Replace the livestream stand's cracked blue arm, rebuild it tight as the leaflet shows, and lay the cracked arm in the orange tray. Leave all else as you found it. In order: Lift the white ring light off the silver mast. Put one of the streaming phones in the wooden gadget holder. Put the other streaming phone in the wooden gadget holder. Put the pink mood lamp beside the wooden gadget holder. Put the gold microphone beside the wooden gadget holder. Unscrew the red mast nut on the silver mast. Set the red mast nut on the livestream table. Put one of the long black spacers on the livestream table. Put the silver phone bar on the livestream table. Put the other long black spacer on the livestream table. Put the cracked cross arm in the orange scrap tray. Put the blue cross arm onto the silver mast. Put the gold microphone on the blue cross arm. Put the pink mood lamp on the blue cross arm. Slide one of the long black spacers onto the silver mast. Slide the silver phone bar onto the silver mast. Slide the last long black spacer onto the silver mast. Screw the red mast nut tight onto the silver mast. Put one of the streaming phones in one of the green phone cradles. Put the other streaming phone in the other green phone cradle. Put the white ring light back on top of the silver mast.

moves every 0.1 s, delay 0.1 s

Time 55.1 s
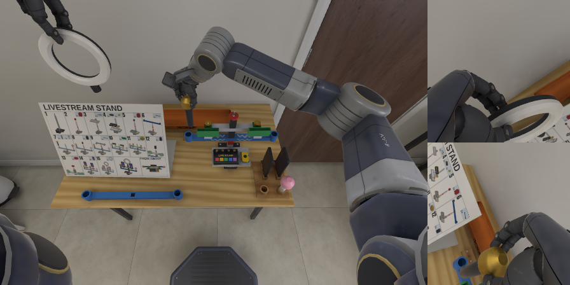C555 R480604362499600500434499575034t515521624i524569625m506570626r490542556l478542551e570570316 L408557367500600500502500400016t516470625i524439626m506439625r490457556l478458551e384551282 E500555

R546499470499494500500e543509480
R546500470499495500500e543508476
R545501471499495500500e542510472
R545502471499494500500
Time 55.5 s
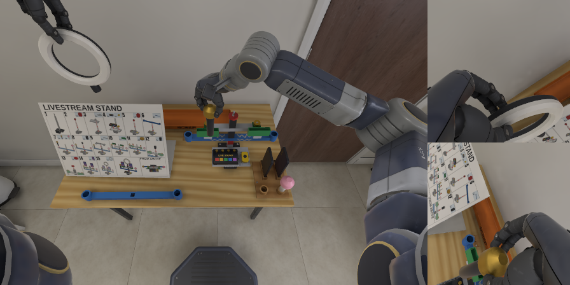C555 R498602349499600500428499570034t515521624i524569625m506570626r490542556l478542551e589574307 L408557367500600500502500400016t516470625i524439626m506439625r490457556l478458551e383551282 E500555

R545507472499494500500
R544513473499495500500
R542521477500496500500e529520456
R538529480500496500500
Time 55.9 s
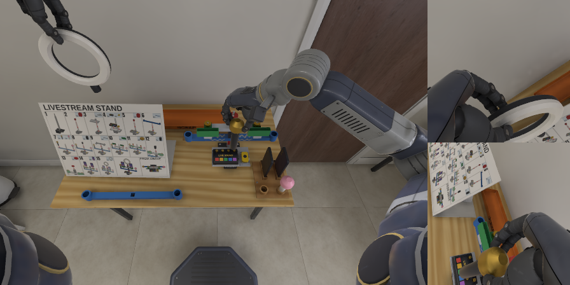C555 R517605338499600500423499564034t515521624i524569625m506570626r490542556l478542551e606581291 L408557367500600500502500400016t516470625i524439626m506439625r490457556l478458551e383551282 E500555

R534536484499497500500
R530540488499498499500 Lt503471489i497518492
R528542490500498499500e505521459
R528542489500498500500e503518459
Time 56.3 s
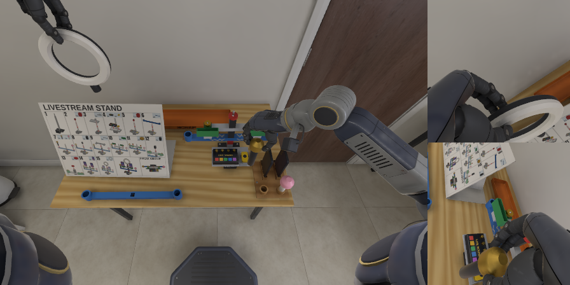C555 R532620331499600500420499560034t515521624i524569625m506570626r490542556l478542551e613592271 L408556367500600500502500400016t516470625i524440626m506439625r490457556l478458551e383551283 E500555

R528542489500498500500e500517460
R528542490500498500500t502517497i498490498r500501500e498515464
R526542491500498500500e496512470
R522541491e495510476
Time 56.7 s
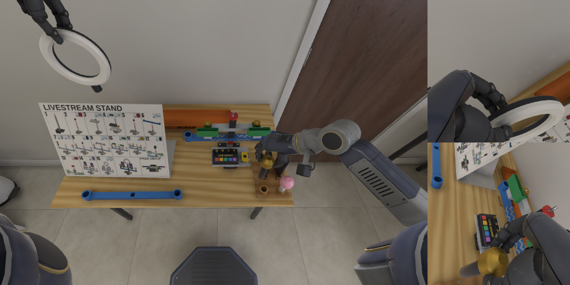C555 R545640327499600500418499558034t515520624i524569625m506570626r490542556l478542551e614600253 L408556367500600500502500400016t515470625i524440625m506439625r490457556l478458551e383551283 E500555

R515538494500499500500e493510484
R508534496
R503525497
R501515498
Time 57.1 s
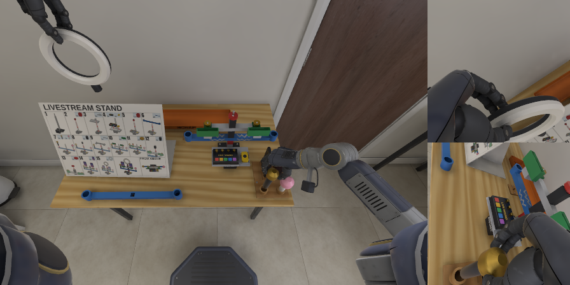C555 R552657325499600500417499556034t515520624i524569626m506569626r490543556l478542551e611604244 L408556367500600500502500400016t515470625i524440625m506439625r490457556l478458551e383551283 E500555

R500506499
hold
hold
hold
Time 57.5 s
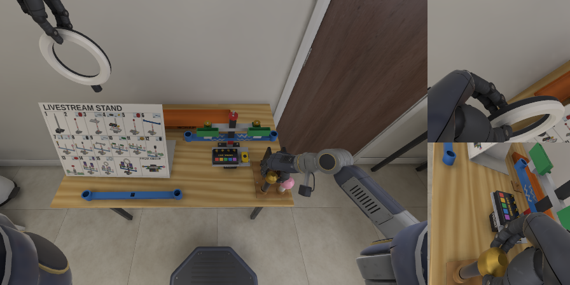C555 R552661325499600500417499556034t515520624i524569626m506569626r490543556l478542551e609606243 L408556367500600500502500400016t515470625i524440625m506439625r490457556l478458551e383551283 E500555

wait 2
R500499499
hold
Lt505471489
R500499499
hold
R499501499500500499500
R498504500501500499500
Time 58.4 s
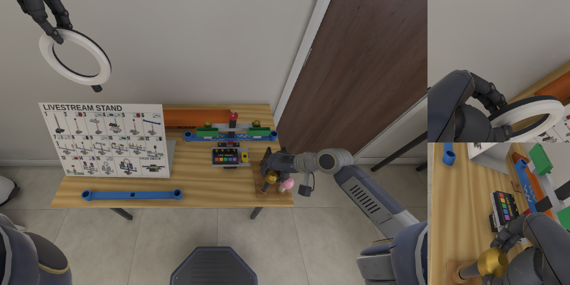C555 R552661325499600500417499556034t515520624i524569626m506569626r490543556l478542551e610606243 L408556367500600500502500400016t515470625i524440625m506439625r490457556l478458551e383551283 E500555

R498506500501500499500
R500506499
R500507499
R501510499
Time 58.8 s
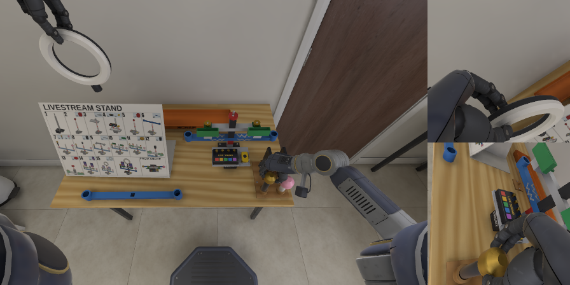C555 R551664325501600501417500556034t515520624i524569626m506569626r490543556l478542551e609607244 L408556367500600500502500400016t515470625i524440625m506439625r490457556l478458551e383551283 E500555

R501512498
R500512498
R500508499
hold
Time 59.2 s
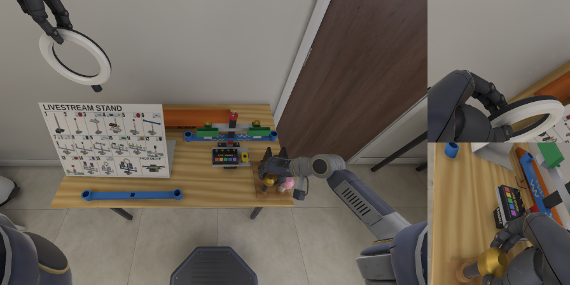C555 R551669325501600501417500556034t515520624i524569626m506569626r490543556l478542551e607608243 L408556367500600500502500400016t515470625i524440625m506439625r490457556l478458551e383551283 E500555

hold
Rt501514497i499493498m500494498
R500500499t500505499i500498499m500498499
R500499499t500499500i500501500m500501500
R500497499t500498500i500502500m500502500
R500488499t500497500i500503500m500503500
R500477500500501500500t500496500i500504500m500504500
